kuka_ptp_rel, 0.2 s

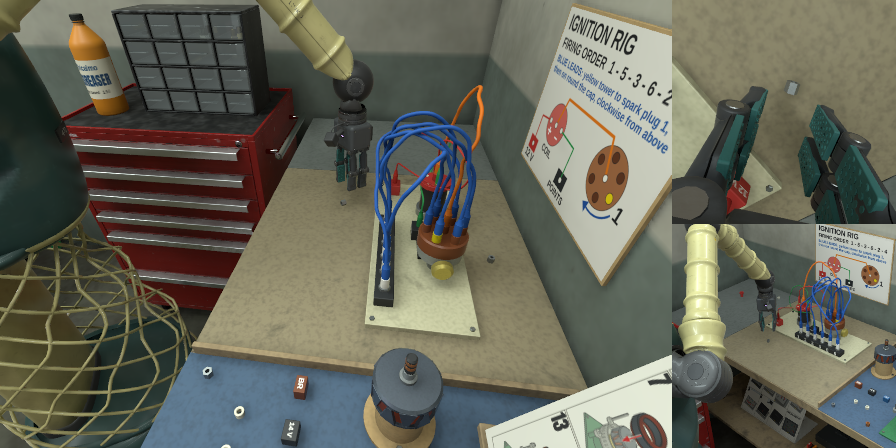R joints 131 -17 -10 94 28 -42 154, 803 -161 77, -1 -1 -100, -18 98 -1, 40. Torso joints 657. Base. Camera 507 -868 520, 27 74 -61, 94 -35 -1

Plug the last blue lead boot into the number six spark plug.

PTP_REL {A1 -0.87, A2 -0.14, A3 -0.12, A4 -0.32, A5 0.40, A6 0.26, A7 0.67}
